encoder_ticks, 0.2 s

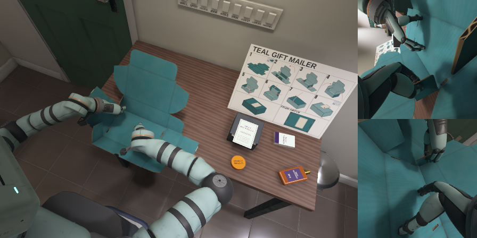R joints 78 50 -76 114 64 -69 75, 490 -42 815, -1 -1 -100, 81 59 -1, 81, tips 13 -11 103, 18 89 104, 4 89 105. L joints 51 38 -34 112 62 -83 -8, 566 97 867, 60 21 -77, -23 97 8, 0, tips 12 -36 102, 15 -46 104, 4 -47 104. Torso joints 181. Base. Camera 176 -320 1686, 46 17 -87, 37 -93 2
2933,2614,1185,3350,2776,1262,2898,81,13,-11,103,18,89,104,4,89,105,2624,2482,1665,3321,2748,1102,1956,0,12,-36,102,15,-46,104,4,-47,104,181,0,0,2048

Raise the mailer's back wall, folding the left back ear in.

2938,2607,1175,3331,2805,1261,2883,81,13,-10,103,18,90,104,3,83,107,2666,2478,1666,3272,2890,1013,2000,0,18,-53,93,17,-34,99,4,-41,101,180,0,0,2048
